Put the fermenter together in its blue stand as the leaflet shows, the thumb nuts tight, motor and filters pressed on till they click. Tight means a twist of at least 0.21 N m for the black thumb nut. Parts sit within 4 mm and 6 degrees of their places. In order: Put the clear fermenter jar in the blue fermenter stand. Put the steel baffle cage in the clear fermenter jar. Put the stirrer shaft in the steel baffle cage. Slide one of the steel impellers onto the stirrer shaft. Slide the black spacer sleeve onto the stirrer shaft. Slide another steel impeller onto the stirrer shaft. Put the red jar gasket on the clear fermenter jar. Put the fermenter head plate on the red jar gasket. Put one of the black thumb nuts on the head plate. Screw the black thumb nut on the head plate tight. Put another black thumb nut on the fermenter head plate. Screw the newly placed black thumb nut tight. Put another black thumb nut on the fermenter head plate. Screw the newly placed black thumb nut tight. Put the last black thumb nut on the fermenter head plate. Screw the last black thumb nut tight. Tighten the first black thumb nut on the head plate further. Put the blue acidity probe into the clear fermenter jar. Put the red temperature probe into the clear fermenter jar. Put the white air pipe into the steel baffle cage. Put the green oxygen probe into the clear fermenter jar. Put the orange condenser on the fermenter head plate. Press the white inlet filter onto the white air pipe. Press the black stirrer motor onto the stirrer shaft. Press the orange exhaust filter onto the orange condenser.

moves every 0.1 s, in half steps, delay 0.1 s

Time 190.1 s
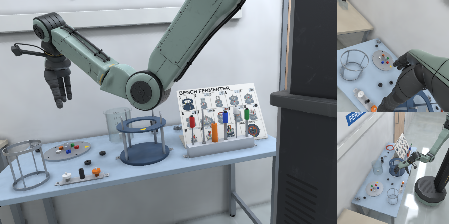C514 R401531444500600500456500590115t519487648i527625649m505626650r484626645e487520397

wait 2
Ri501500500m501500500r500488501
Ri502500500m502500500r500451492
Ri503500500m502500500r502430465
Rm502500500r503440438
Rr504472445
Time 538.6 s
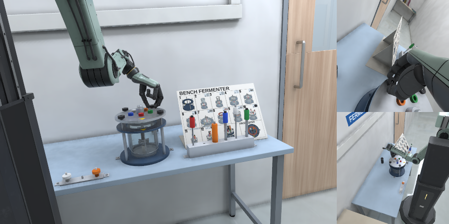C514 R477555515500600501600500497017t516537648i532572649m507574650r487552567e447506424

R503500495
hold
R503500495497506501500t517535486
R503500495497518501500
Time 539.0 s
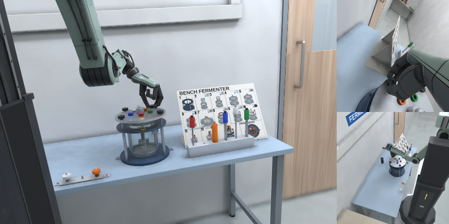C514 R477555515500600501600500496017t516537648i532572649m508574650r487552567e447506425

R503500495500530500500
R502500497500534500500
R502500497499532502500
R503500499499520502500
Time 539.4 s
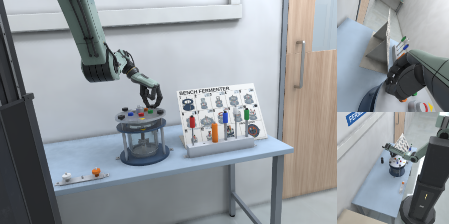C514 R477555514500600501597500476017t520536649i532573649m507573650r487552567e447503430

R503500499
hold
R501500498498502499500
hold
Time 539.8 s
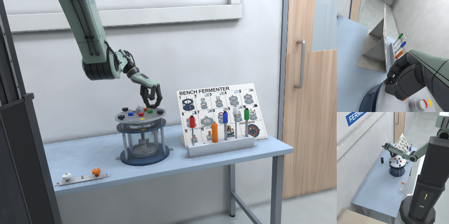C514 R477555514500600501596500471017t521536649i532573649m507573650r487552567e447501433

hold
Rt509527491i497486495m500489495
Rt503509498i499495499m500496499
Rt500499500i500501500m500501500
hold
Rt501500500i500501500
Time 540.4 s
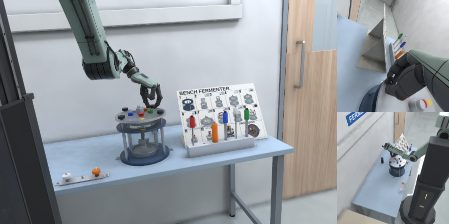C514 R477555514500600500596500471020t520534649i532574650m507574650r487552567e447501433

R501502498t501500500i500501500m500501500
Rt501498500i500503500m500503500
Rt501495500i499508500m500508500r500499504
Rt500492500i499512500m500510500r500498506
Rt500490499m501509500r500499507
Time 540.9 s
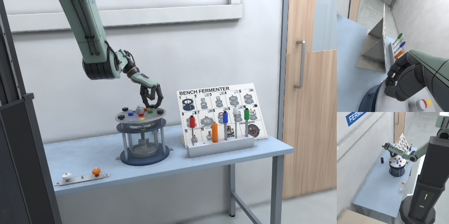C514 R477555514500600500595500470029t520531649i532580650m507580650r487551569e447501433

Rt499491499i499504500r500499507
Rt499493499r500499506
hold
Rt500501501m500501500r500499502
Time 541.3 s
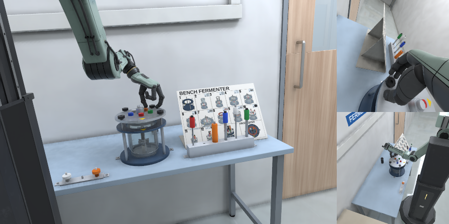C514 R477555514500600500595500470045t520521648i531586650m508586650r487549578e447501433

Rt500504501m500501500
Rr500500501
R500500500500494500500t500505500i500498500m500498500
R500502500500466500500t501510498i500495499m500495498r500500497
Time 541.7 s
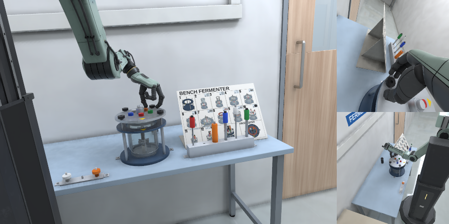C514 R477555514500600500596500471043t520524649i531586650m508587650r487548579e447501433

R500502500500434500500t500502500i500501500m500501500r500500501
R502500497500420500500t499499500m500502500r500500501
R502500497502420501500m500503501
R501500498503422499500t499497500
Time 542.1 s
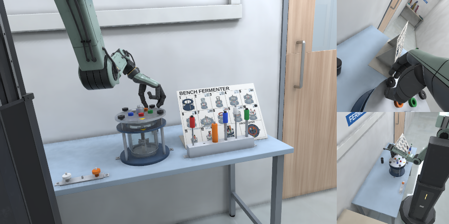C514 R477555514500600499598501519040t520527648i531586650m508586649r487549580e448508421

R500500500503424499500t500499500
R499500502503430499500
R500500500502432501500
R498500499502434501500
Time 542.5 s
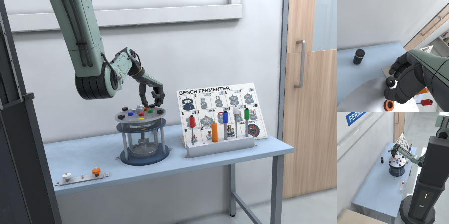C514 R477555514500600499573500568042t520525648i531587650m508587650r487549580e450513407

R500500500503438499500
R500500500502440501500
R500500500502442501500
R500500500502440501500
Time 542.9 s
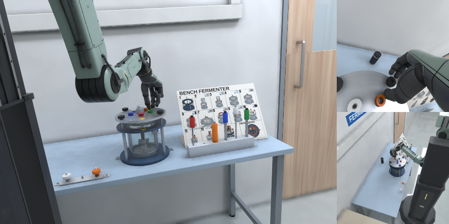C514 R477555514500600500533500594042t520525648i531587650m508587650r487549580e453514402

R500500500502440501500
R502500501502440501500
R502500501499438502500
R502500501499434502500
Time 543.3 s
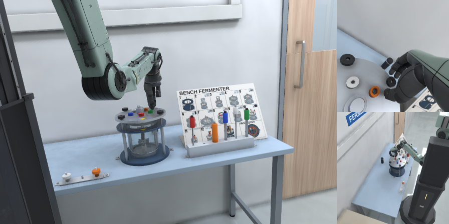C514 R477555514500600500487500599042t520525648i531587650m508587650r487549580e457514404

R500500500500432500500
R500500500499442502500
R501500498499470502500
hold
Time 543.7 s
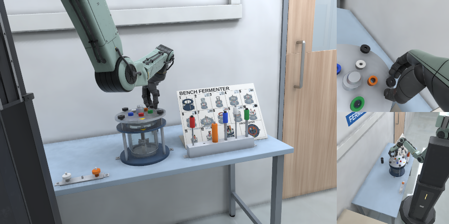C514 R477555514500600500445500584042t520525648i531587650m508587650r487549580e463510413

hold
hold
Rt500502500i500498500m500497500
R501500503t500504500i500496500m500495500
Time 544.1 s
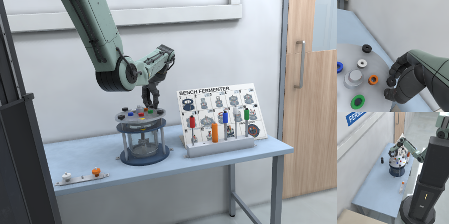C514 R477555514500600500445500583042t520525648i531587650m508587650r487549580e464510414

Ri500496500m500495500
Rt500503500i500496500m500495500
Rt500503500i500496500m500495500
Rt500503500i500496500m500495500
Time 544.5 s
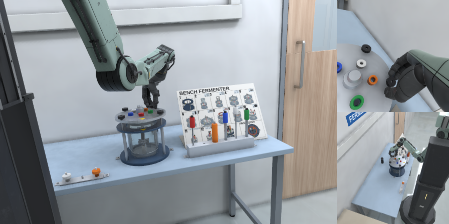C514 R477555514500600500445500583032t520530648i531582650m508580650r487549580e464510414

Rt500503500i500496500m500495500
Rt500503500i500496500m500495500
Rt500503500i500496500m500501500
Rt499504500i500495500m500501499
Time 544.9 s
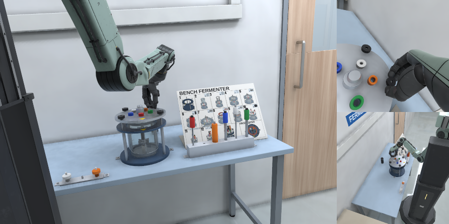C514 R477555515500600500445500583024t520533648i531577650m508576650r487549580e464510414

Ri501500500
Rt500503499i500498499m500497499
Rt502515495i499492497m500490497r500500497
Rt503526491i497486496m499485495r500500496
Rt502521494i498488497m499488496
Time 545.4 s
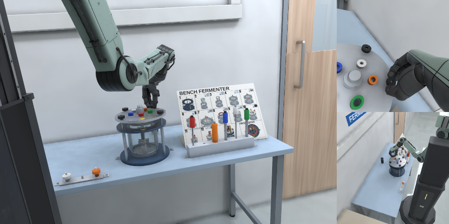C514 R477555514500600500445500584021t520536648i531576650m508576649r487549579e464510414

Rt502521494r500500497
Rr500500497
Rr500500497
Rr500500497
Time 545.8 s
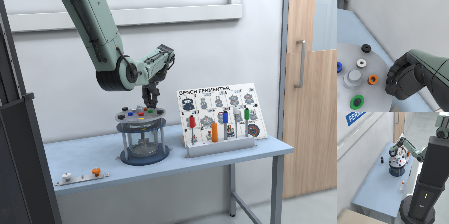C514 R477555514500600500445500583019t520537648i531575650m508575650r487549574e464510414

Ri498489496r500501497
hold
Rr500501497
R500500500500506500500
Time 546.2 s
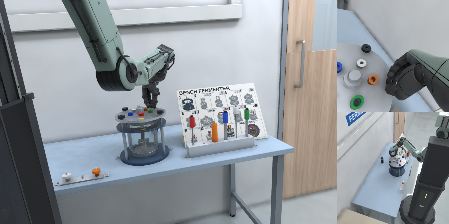C514 R477555514500600500445500583019t520537648i531575650m508575650r487549571e464510414

R500500500500526500500
R500500500500542500500t503521493r499501498
R500500500500548500500t505524492i498488496m500488495
R502500501500540500500t507527490i497487496m500486494r500502499
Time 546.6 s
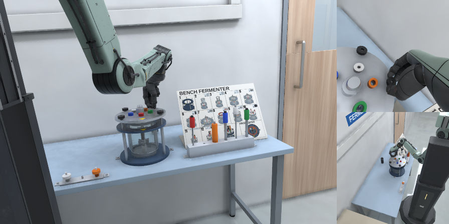C514 R477555514500600500460500592018t517537648i531574649m508575650r487550568e461511410

R502500501501522498500t510530489i497486495m499484493
hold
R504500500t513531489
hold
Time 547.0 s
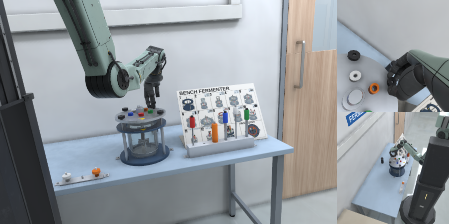C514 R477555514500600500478500598017t513537648i532573649m508575650r487552567e459513406

R504500500500508500500
R504500500500528500500t514531488i496486495
R504500500500544500500
R504500500500548500500t516531488
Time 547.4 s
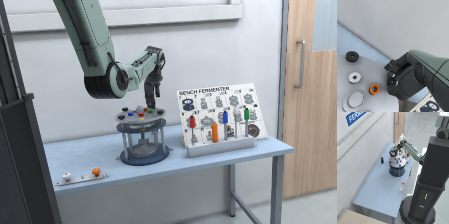C514 R477555514500600500486500599017t513537648i532573649m507575650r487552567e458513405

R504500500500542500500
R500500500500524500500
Rt517531488i497484494
hold
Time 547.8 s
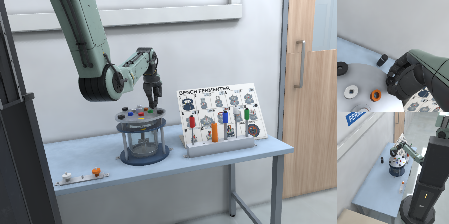C514 R477555514499600500514500599017t514538647i531574650m507574649r487552567e455514402

hold
R498500499498514499500
R498500499498528499500
R497500501500532500500t516531487i496482493m500488494
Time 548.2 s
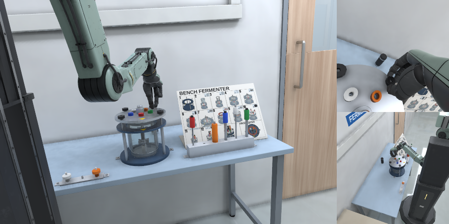C514 R478555514500600500521500598016t516538648i532575650m507572649r487552567e455514402

R497500501501530498500
R497500501501520498500
Rt519531488i496481493
hold
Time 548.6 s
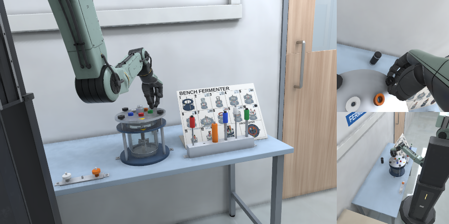C514 R478556514500600501536499593015t514538647i532575650m507571648r487552567e453515401

hold
R496500502500506500500
R496500502499522502500t520531487m500490495
R496500502499534502500
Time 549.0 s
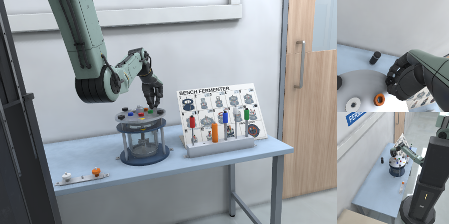C514 R478555514500600501540499592015t515538647i532575650m507571648r487552567e453515401

R496500502498526499500
Rt522531487i495480492m500490496
hold
R498500503500504500500
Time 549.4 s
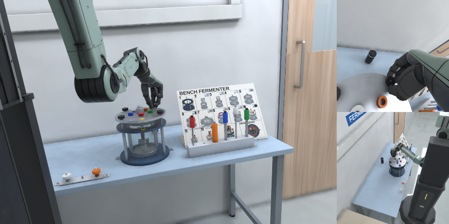C514 R477555514500600500551500586015t513538647i532575650m507571648r487552567e452514402

Rt514524492i496484494m500492496
Rt506508498i498495498m500497499
Rt501500500i500501500m500501500
Rt502499500
Ri500502500m500501500
Rt503500500m500501500
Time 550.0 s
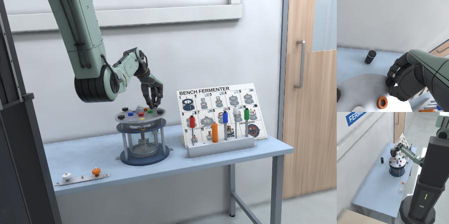C514 R477555514500600500552500585018t511536647i532576650m507572648r487552567e452514402

Rt503498500i500503500m500504500
Rt505493500i500507500m500509500r500498503
Rt508489501i499510500m501514501r500497507
R498500499t508489501r500497508
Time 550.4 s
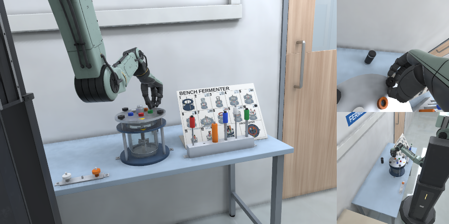C514 R477555514500600500553500585029t514532647i532581650m507578648r487551569e452514403

Rt504495501i499503500m501506501r500498507
R501500498t501500501r500499505
Rr500500504
hold
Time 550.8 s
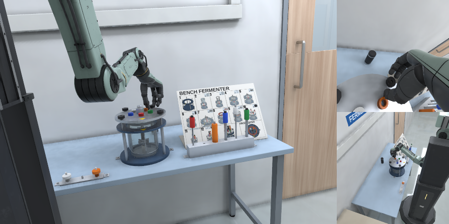C514 R477555514500600500553500585043t520525649i531586649m508587649r487548578e452514403

Rt499501500
hold
R500498500
R500478500
R498460499500498500500
R486458497500486500500
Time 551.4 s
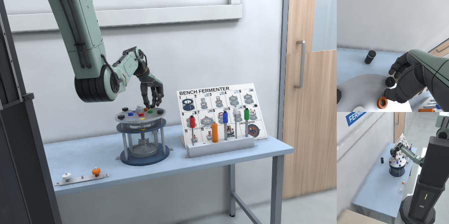C514 R477553514500600500553500585042t519526649i531586649m508587649r487548580e452514403

R473470494500476500500
R465484494500468500500
R460496493500464500500
R461500492500464500500
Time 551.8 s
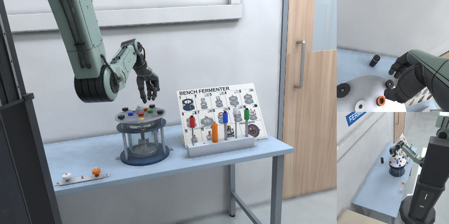C514 R472547513500600500538500592042t519526649i531586649m508587649r487548580e452514402

R463500493499466502500
R463500493499464502500
R461500492502464501500
R461500492502464501500
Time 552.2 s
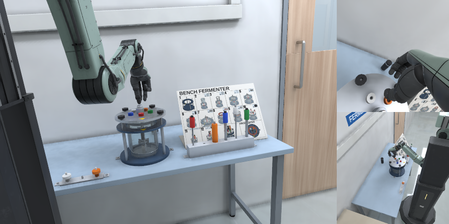C514 R463547511501600500511500599042t519526649i531586649m508587649r487548580e451515400

R461500492499464502500
R460500493499466502500
R460500493499466502500
R461500492499464502500
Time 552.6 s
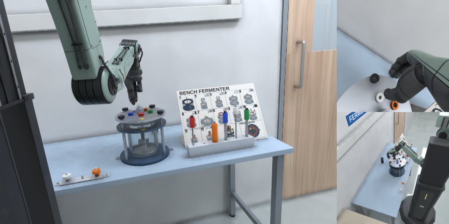C514 R454547510501600501484500599042t519526649i531586649m508587649r487548580e451515399

R463502493499466502500
R471516495499472502500
R480530495500480500500
R489538499500490500500
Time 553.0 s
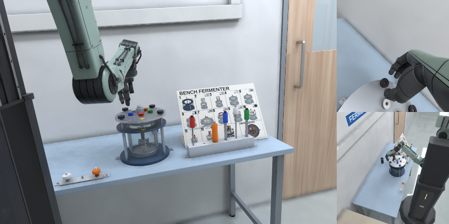C514 R446548508500600500459500591042t519526649i531586649m508587649r487548580e451515401

R497538498
R501524498
hold
hold
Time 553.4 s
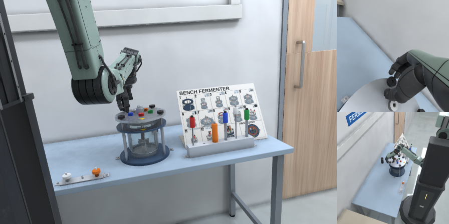C514 R445555508500600500455500589042t519525649i531586649m508587649r487548580e451515400

hold
hold
Rt500496500i500504501m500504501
Rt500492500i500506501m500506501
Rt500491500m500505500
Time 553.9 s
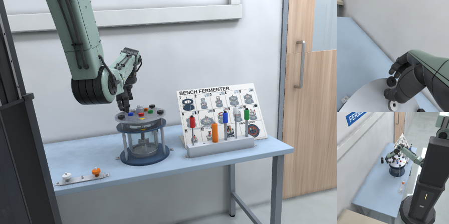C514 R445555508500600500455500589045t519525649i531588650m508589650r487548580e451515399

Rt500493500
Rt500495500
hold
R495500509t501498500
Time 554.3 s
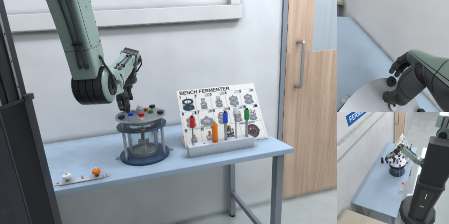C514 R445555508500600500455500589056t519517649i531592650m508593650r487548580e451515399

R489498524t501500500
R474498529t501502500
R456498521t500503500
R457498524t500503500
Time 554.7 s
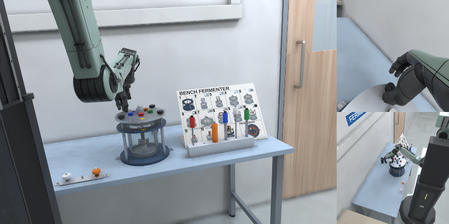C514 R441555512500600500455501589059t519514649i531592650m508593650r487548580e451514403

R471498543502500501500t500508500
R500496553t499509500
R534498545t496510499
R554500519t493505499
